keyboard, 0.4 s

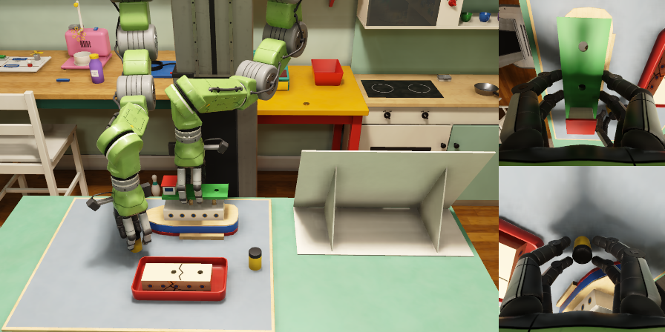R -278 760 917, -1 100 0, -51 0 86, 32, tips 18 -24 146, 18 24 146, -18 24 146, -18 -23 146. L -143 694 1016, 1 100 0, -1 0 -100, 52, tips 19 34 146, 18 -34 146, -18 -34 146, -18 34 147. Base. Camera 1585, 0 52 85, 100 0 0

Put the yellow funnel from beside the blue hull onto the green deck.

R> f1 w1 x14 thumb 0 -1 1 index 0 2 1 middle 0 2 1 ring 0 -2 2 L> a5 f10 s7 x15
